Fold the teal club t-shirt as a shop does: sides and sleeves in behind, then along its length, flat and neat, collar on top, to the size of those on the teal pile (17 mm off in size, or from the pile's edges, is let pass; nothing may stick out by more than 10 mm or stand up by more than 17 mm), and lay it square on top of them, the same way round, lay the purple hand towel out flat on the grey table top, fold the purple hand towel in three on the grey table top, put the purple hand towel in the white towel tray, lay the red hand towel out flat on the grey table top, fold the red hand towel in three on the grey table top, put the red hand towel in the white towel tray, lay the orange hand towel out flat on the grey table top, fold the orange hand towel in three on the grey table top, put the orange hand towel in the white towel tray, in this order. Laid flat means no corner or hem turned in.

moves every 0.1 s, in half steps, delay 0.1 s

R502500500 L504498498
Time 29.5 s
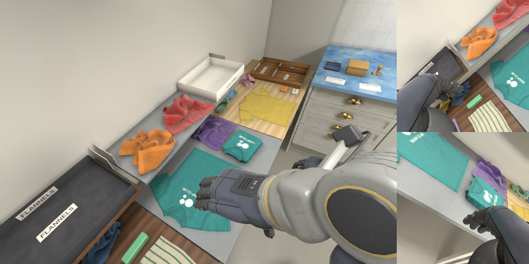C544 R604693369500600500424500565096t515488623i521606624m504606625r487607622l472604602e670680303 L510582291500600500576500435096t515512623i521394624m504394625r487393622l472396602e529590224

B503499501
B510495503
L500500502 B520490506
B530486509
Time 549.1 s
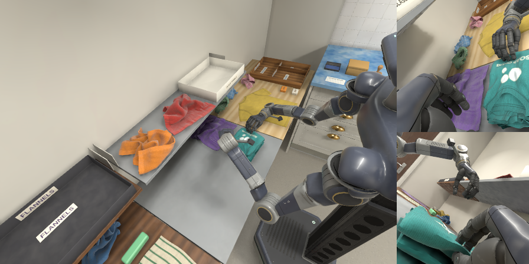C544 R568723474443562445455421458004t516539623i521558625m504558626r487553622l473554609e643682458 L526693428502597522491523403030t515475624i521431625m504431626r487430622l473428609e555688335

R504498502
hold
R502498498
hold
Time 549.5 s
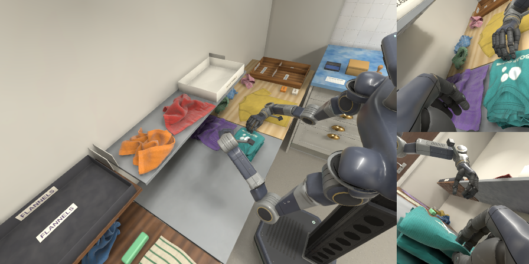C544 R569723475443562445455421458004t516539623i521558625m504558626r487553622l473554609e643681459 L526693428502597522491523403030t515475624i521431625m504431626r487430622l473428609e555688335

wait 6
R500496496i499492497
R498494494t500511496
R498494494t500507497i499494498m500497498r500501499l500502500
R498494496t499499500i500500499m500501499r500506499l500506500
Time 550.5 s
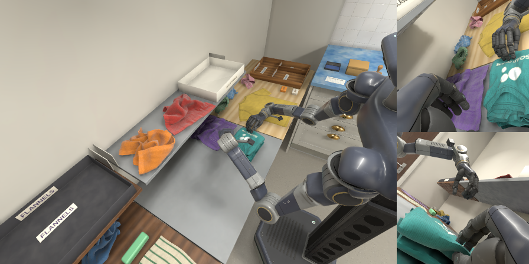C544 R568723474443562445455421458004t516539623i521558625m504558626r487553622l473554609e644682458 L526693428502597522491523403030t515475624i521431625m504431626r487430622l473428609e555688335

R498496496t499494501i500503500m500504500r500508499l500508500
R498496496t499493501i500504500m500505500r500508500l499509500
R500494496t499491501i500506501m500506500r500507500l500507500
Rt500494500i500504500m500503500l500505500
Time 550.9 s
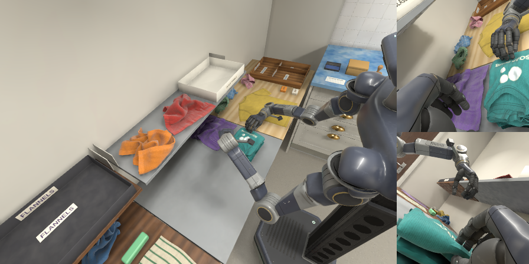C544 R568722474443562445455421458017t515531624i521563625m504563625r487563621l472564609e644682458 L526693428502597522491523403030t515475624i521431625m504431626r487430622l473428609e555688335

R500496496t500495500i500504500m500504500r500505500l500505500
R500496496
Rt500496500i500504500m500504500r500504500l500505500
R502496498
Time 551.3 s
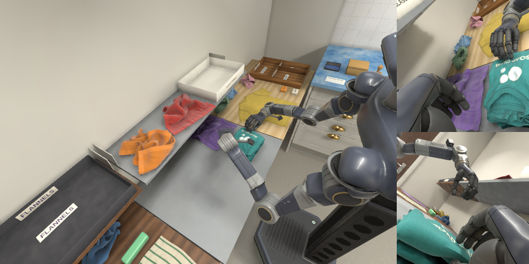C544 R568722474443562445455421458026t515526624i521567625m504567625r487568621l472570609e644682458 L526693428502597522491523403030t515475624i521431625m504431626r487430622l473428609e555688335

hold
R502496498i500501500m500501500r500502500
R504496502m500501500
R508496506t500499500i500501500m500502500l500501500
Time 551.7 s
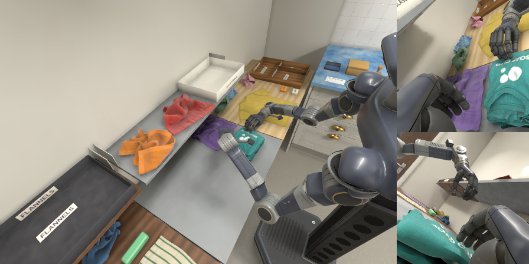C544 R568721474443562445455421458030t515524624i521569625m504569625r487571621l472572609e644682458 L526693428502597522491523403030t515475624i521431625m504431626r487430622l473428609e555688335

R514496514
R518496520t500498500i500502500r500501500l500502500
R518496520i500501500
R520496518502502500500t501500500i500499500m500499500r501500500l500499500
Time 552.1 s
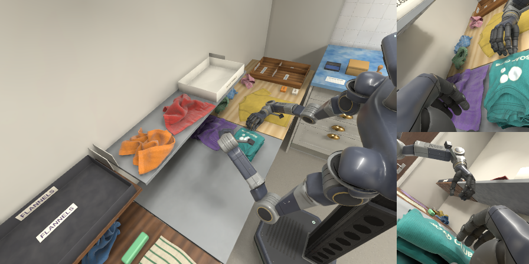C544 R571721479443561445455421458033t515523624i521571625m504571625r487572621l472574609e643680461 L526693428502597522491523403030t515475624i521431625m504431626r487430622l473428609e555688335

R522490516506508494500i500499500l500499500
R524480512510514486500i501500500m501500500r500498500l500498500e558520478
R526470508512516482500t500505500i500498500m500499500e564524470
R528462506512516484500t500502500m500498500r500498500l500498500
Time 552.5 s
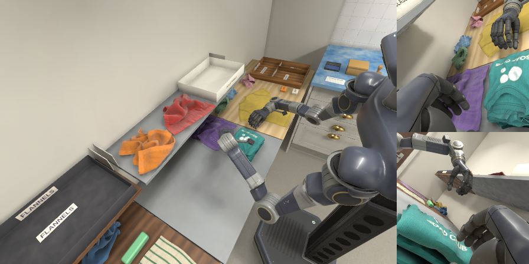C544 R576717482444570455445428457031t515524624i521570625m504570625r487570621l472572609e654683457 L526693428502597522490523403030t515475624i521431625m504431626r487430622l473428609e555688335

R530458506512516484500t500505499i500497499
R528452504512518484500t500501500i500498500m500497500r500498500l500498500
R524452498512518484500t500505500i500498500m500499500
R520454492512516484500t500500501m500497500r500497500l500497500
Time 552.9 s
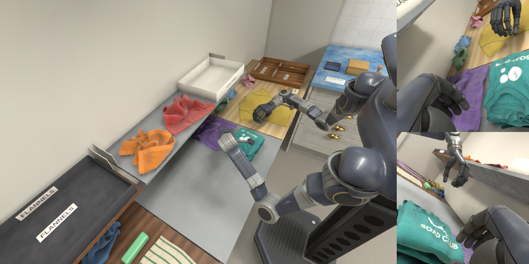C544 R582708484449580469431440459024t515528624i521567625m504567625r487568621l472570609e663687449 L526693428502597522491523403030t515475624i521431625m504431626r487430622l473428609e555688335

R514456490512516482500t500502500m500498500
R512458488510514478500t500508498i500495499m500496499r500496500l500496500
R510458486508516478500t500501500i500500501m500499500e518498496
R510458486508516478500t500506499i500498500m500499500r500496500l500496500
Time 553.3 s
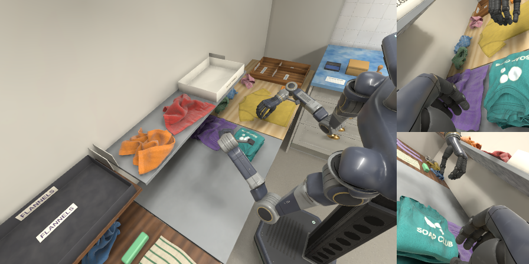C544 R586699483459589481418455464016t516533623i521564625m504564625r488564621l472566609e667689445 L526693428502597522491523403030t515475624i521431625m504431626r487430622l473428609e555688335

R510458486508516478500t499499501m500498500
R508456488510514476500t500501500m500499500r500497500l500497500
R508456488510514476500t501507498i500495499m500497499
R508460488508514480500t500501500i500496500m500496500
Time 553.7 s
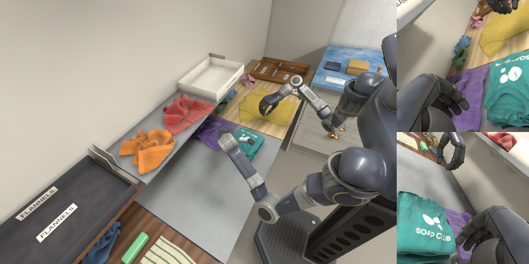C544 R588690481474596492408473472012t515535623i521562625m504563625r488561621l472562609e669686447 L526693428502597522491523403030t515475624i521431625m504431626r487430622l473428609e555688335

R504476492504510488500
Rt500502500i500499500m500499500
R502498496t499498501i500500501m500500501
R502498498t500504499i500498500m500499500
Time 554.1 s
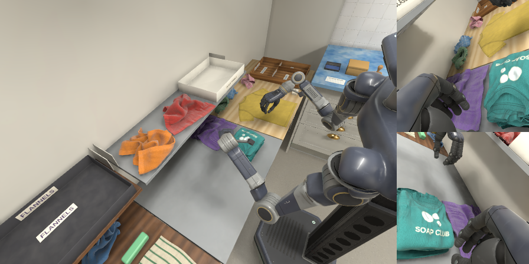C544 R589688480479598495405479476008t515537624i521559625m504560625r488560621l472562609e670685449 L526693428502597522491523403030t515475624i521431625m504431626r487430622l473428609e555688335

Rt500497500i500501500m500501500
Rt500498501i500500499m500499500
Ri500501500m500500501
hold
hold
R500498498m500500499
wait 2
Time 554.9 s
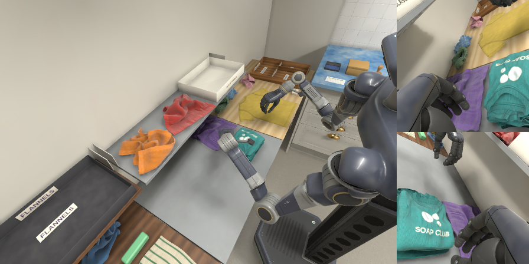C544 R589688480479598495405479476010t515534625i521560625m504559625r488560621l472562609e670685449 L526693428502597522491523403030t515475624i521431625m504431626r487430622l473428609e555688335

L512510524494508502500t501498500i500501500m500501500r500503500l500503500
L522520548488516504500t501492499i500504499m500503499r500506500l500507500
L526524556486520506500t500495500i500505500m500505500l500505500
L524526554486520506500i500504500m500505500r500506500l500505500
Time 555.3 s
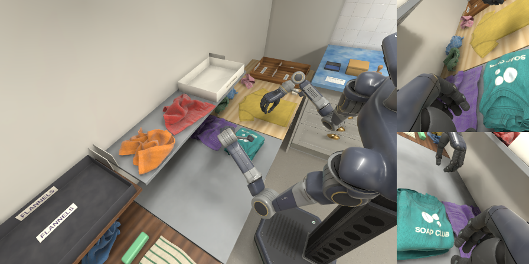C544 R589687481479598495405479476010t515534625i521560625m504559625r488560621l472562609e670685449 L529697436501599515480515403021t515470624i521434625m504433625r487435622l473433610e550684342

L524526548488520506500t500498500i500503500m500505500r500505500l500504500
L522526542488520506500t500498500i500505500m500505500r500506500l500506500
L520526538488520506500t500497500m500505500r500505500l500505500
L516528536488520506500i500504500m500505500
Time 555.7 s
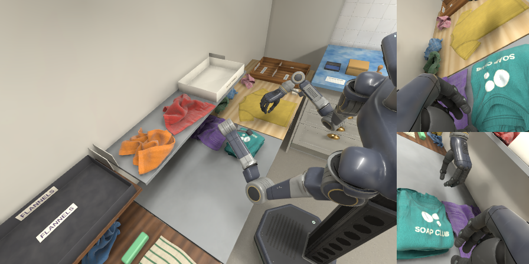C544 R589687481479598495405479476010t515534625i521560625m504559625r488560621l472562609e670685449 L534703446499600504465504406014t515468624i521439625m504440625r487442622l472439610e547677352

L516530534490516506500t500497500i500504500m500504500
L516532532492510506500t500497500
L514534528492508504500t500496500
L512534526494508504500t500499500
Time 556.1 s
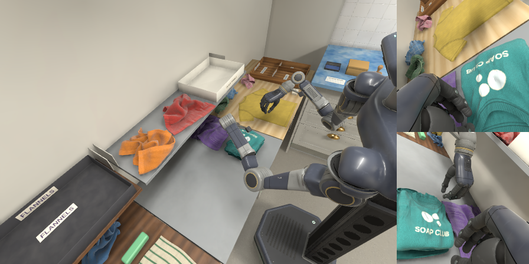C544 R589688481479598495405479476010t515534625i521560625m504559625r488560621l472562609e670685449 L537710453495600497456495410006t515465624i521443625m504444625r487443622l473441609e547671361

L510532520494510504500t500493498i500505499m500502499
L508530512494508504500t500499500i500501500m500501500
L504526504496504504500t500493498i500503499m500502499
L500524496t500502501i500498500m500499500
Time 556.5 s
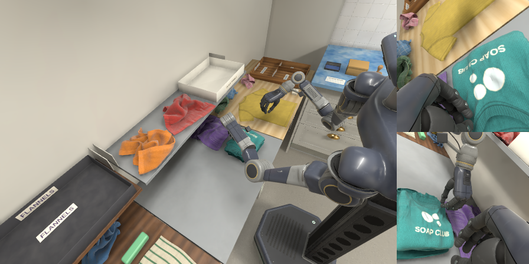C544 R589688481479598495405479476010t515534625i521560625m504559625r488560621l472562609e670685449 L538717457492599492451489413000t515461623i521446625m504445625r487443622l473441609e549668366

L500522494
L500522494i500498501
L500516496
L498510496
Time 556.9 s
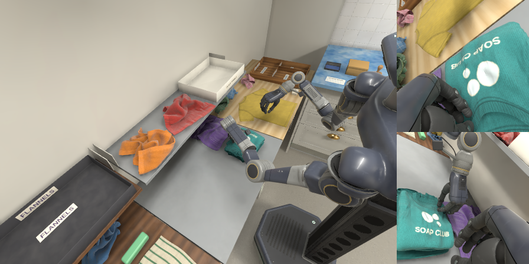C544 R589687480479598495405479476010t515534625i521560625m504559625r488560621l472562609e670685449 L538722456492599492451489413004t515462624i521444626m504444625r487443622l473441609e550669366

L498504494
L498500492
L496498492
L496500490
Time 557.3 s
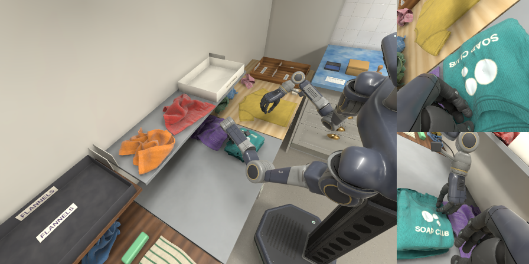C544 R589688481479598495405479476010t515534625i521560625m504559625r488560621l472562609e670685449 L537723456491599492451489413004t515463624i521444626m504444625r487443622l473441609e550670365

L496500490
L496500488
L494498486
L492498486
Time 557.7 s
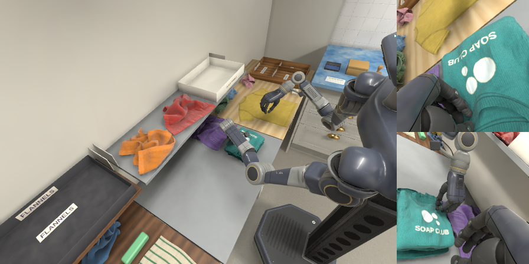C544 R589688481479598495405479476010t515534625i521560625m504559625r488560621l472562609e670685449 L536723454492599492451489413004t515463624i521444626m504444625r487443622l473441609e549671363

L492500486
L492500484
L490498484
L490498484
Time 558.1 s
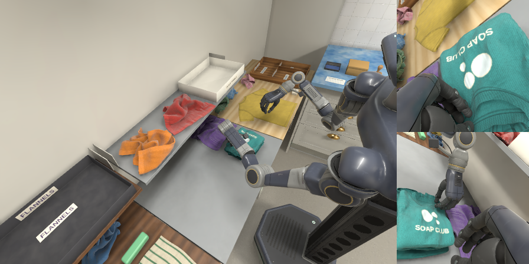C544 R589688481479598495405479476010t515534625i521560625m504559625r488560621l472562609e670685449 L534723451491599493451489413004t515463624i521444626m504444625r487443622l473441609e548672361

L490500482
L490500482
L494498488
hold
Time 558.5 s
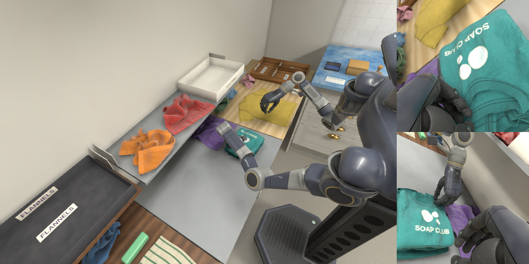C544 R589687481479598495405479476010t515534625i521560625m504559625r488560621l472562609e670685449 L532723448492599493451489413004t515463624i521444626m504444625r487443622l473441609e548673359

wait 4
L500500496
L500502496
hold
L500500496
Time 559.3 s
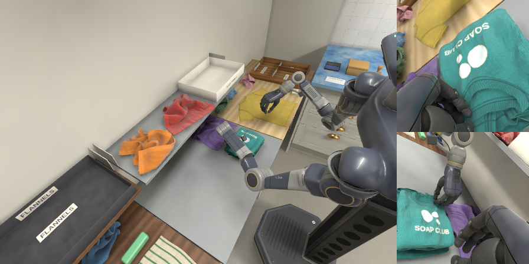C544 R589688481479598495405479476010t515534625i521560625m504559625r488560621l472562609e670685449 L532724448492599492451489413004t515463624i521444626m504444625r487443622l473441609e548673359

L498498494
L498498492
L496498492
L496498490e492496496
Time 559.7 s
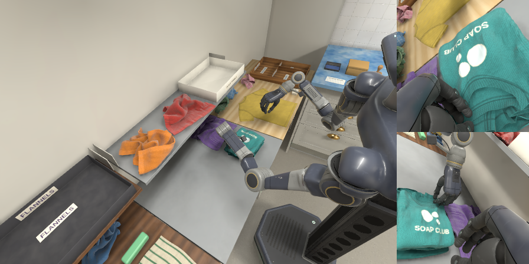C544 R589688481479598495405479476010t515534625i521560625m504559625r488560621l472562609e670685449 L531724447492599492451489413004t515463624i521444626m504444625r487443622l473441609e548674358

L496498490
L494498488
L494500488
hold
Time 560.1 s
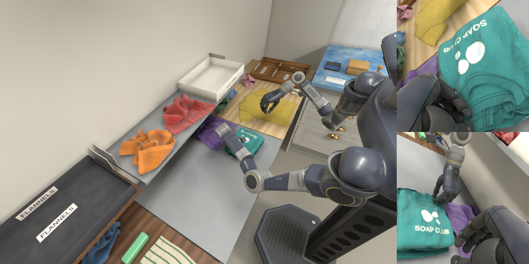C544 R589688481479598495405479476010t515534625i521560625m504559625r488560621l472562609e670685449 L530724445491599492451489413004t515463624i521444626m504444625r487443622l473441609e547674357

hold
hold
L502480498
L504462498
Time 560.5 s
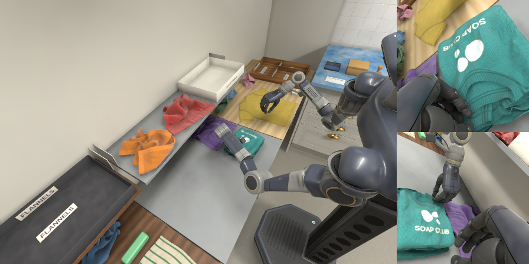C544 R589688481479598495405479476010t515534625i521560625m504559625r488560621l472562609e670685449 L530724445492599492451489413004t515463624i521444626m504444625r487443622l473441609e546674357

L504462498
L506472502
L512482510
L520490516
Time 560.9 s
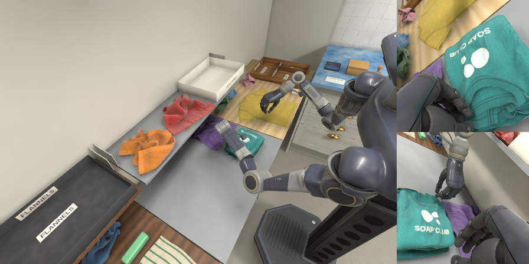C544 R589687480479598495405479476010t515534625i521560625m504559625r488560621l472562609e670685449 L531716446491599493451489413004t515463624i521444626m504444625r487443622l473441609e546672358

L528496526
L534498534
L536496538
L534496536
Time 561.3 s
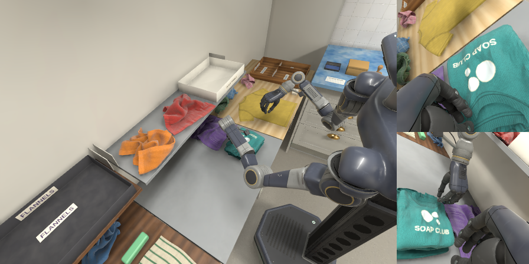C544 R589688481479598495405479476010t515534625i521560625m504559625r488560621l472562609e670685449 L537716453492599492451489413004t515463624i521444626m504444625r487443622l473441609e548670363

L528498526
L520500518
L512506508
L504512500
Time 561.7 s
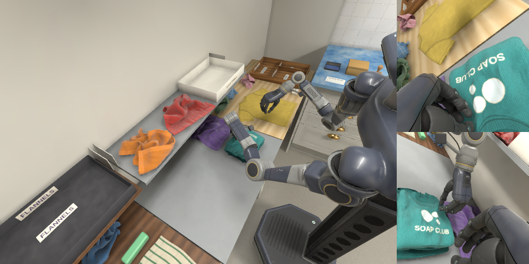C544 R589688481479598495405479476010t515534625i521560625m504559625r488560621l472562609e670685449 L542716459491599492451489413004t515463624i521444626m504444625r487443622l473441609e550668367

L502522498
L502528498
L502526498
L502518496
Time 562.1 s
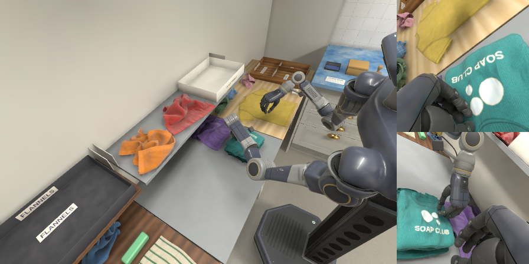C544 R589688481479598495405479476010t515534625i521560625m504559625r488560621l472562609e670685449 L543721459492599492451489413004t515463624i521444626m504444625r487443622l473441609e551669368

hold
L500502496
L498500494
L496498492
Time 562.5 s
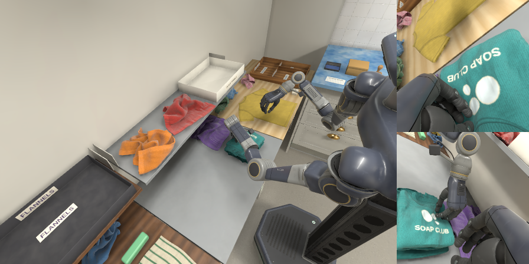C544 R589688481479598495405479476010t515534625i521560625m504559625r488560621l472562609e670685449 L543723459492599492451489413004t515463624i521444626m504444625r487443622l473441609e552670367

L494498490
L494498488
L494500486
L494500486
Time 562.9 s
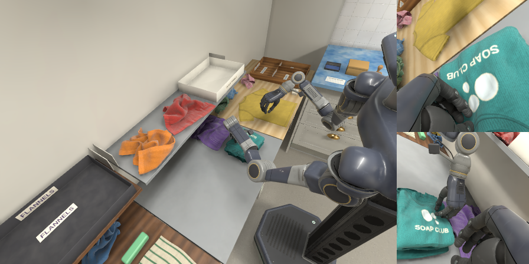C544 R589688481479598495405479476010t515534625i521560625m504559625r488560621l472562609e670685449 L541723457492599493451489413004t515463624i521444626m504444625r487443622l473441609e551671366

L492498486i500500499
L490498486
hold
L500498494
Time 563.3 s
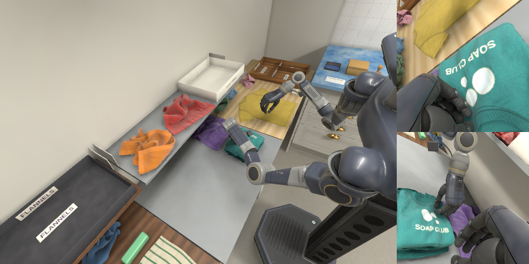C544 R589688481479598495405479476010t515534625i521560625m504559625r488560621l472562609e670685449 L540723455492599492451489413004t515463624i521444625m504444625r487443622l473441609e550672364

Lt500498499r500505500l500505500
Lt500493498i500502499m500501499
Lt501490497i500504499m500502499
L498500498t501490497i499505499m500503499
